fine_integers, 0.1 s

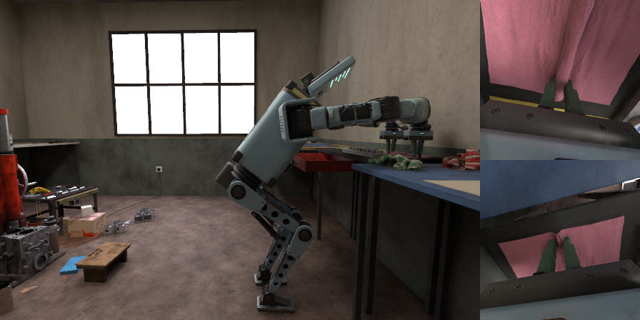R 678 -115 813, -1 0 -100, -100 1 1, 15. L 679 94 813, 0 -1 -100, -100 0 0, 15. Base. Camera -163 -1293 921, -2 99 -11, 100 2 0
67850,-11494,81349,22019,-22333,-48,1520,67884,9405,81349,22125,-22217,29,1543,0,0,0

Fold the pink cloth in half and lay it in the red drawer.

67834,-11499,80949,22030,-22346,-23,1471,67886,9405,81049,22112,-22207,13,1525,-23,0,0
